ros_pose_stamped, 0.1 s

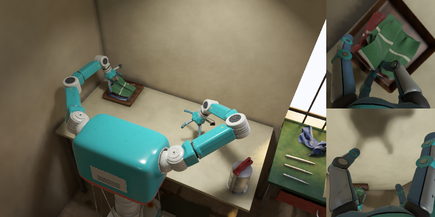R 452 -203 104, -7 46 -89, -77 54 34, 110, tips 0 -62 123, 96 0 108, 0 62 123, -96 0 108. L 623 416 85, 21 -27 -94, -2 -96 28, 0, tips 0 2 121, 76 0 122, 0 -10 121, -75 0 122. Base. Camera -716 -554 1460, 64 29 -71, 41 -91 0
right_pose: {position: {x: 0.4520, y: -0.2035, z: 0.1038}, orientation: {x: -0.421, y: 0.875, z: 0.227, w: 0.071}}
right_gripper: {position: 0.1102}
right_thumb: {thumb_x: 0.0000, thumb_y: -0.0619, thumb_z: 0.1232}
right_index: {index_x: 0.0964, index_y: 0.0000, index_z: 0.1083}
right_middle: {middle_x: 0.0000, middle_y: 0.0617, middle_z: 0.1232}
right_ring: {ring_x: -0.0964, ring_y: 0.0000, ring_z: 0.1081}
left_pose: {position: {x: 0.6230, y: 0.4165, z: 0.0852}, orientation: {x: 0.985, y: 0.005, z: 0.105, w: 0.139}}
left_gripper: {position: 0.0000}
left_thumb: {thumb_x: 0.0000, thumb_y: 0.0017, thumb_z: 0.1213}
left_index: {index_x: 0.0759, index_y: 0.0000, index_z: 0.1218}
left_middle: {middle_x: 0.0000, middle_y: -0.0095, middle_z: 0.1213}
left_ring: {ring_x: -0.0754, ring_y: 0.0000, ring_z: 0.1221}
base: {forward: 0.0000, left: 0.0000, turn_left: 0.000}

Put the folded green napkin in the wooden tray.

right_pose: {position: {x: 0.4519, y: -0.2035, z: 0.1038}, orientation: {x: -0.421, y: 0.876, z: 0.227, w: 0.071}}
right_gripper: {position: 0.1105}
right_thumb: {thumb_x: 0.0000, thumb_y: -0.0621, thumb_z: 0.1231}
right_index: {index_x: 0.0966, index_y: 0.0000, index_z: 0.1085}
right_middle: {middle_x: 0.0000, middle_y: 0.0621, middle_z: 0.1235}
right_ring: {ring_x: -0.0965, ring_y: 0.0000, ring_z: 0.1079}
left_pose: {position: {x: 0.6232, y: 0.4172, z: 0.0836}, orientation: {x: 0.985, y: 0.006, z: 0.101, w: 0.142}}
left_thumb: {thumb_x: 0.0000, thumb_y: -0.0170, thumb_z: 0.1069}
left_index: {index_x: 0.0758, index_y: 0.0000, index_z: 0.1220}
left_middle: {middle_x: 0.0000, middle_y: 0.0165, middle_z: 0.1020}
left_ring: {ring_x: -0.0753, ring_y: 0.0000, ring_z: 0.1222}
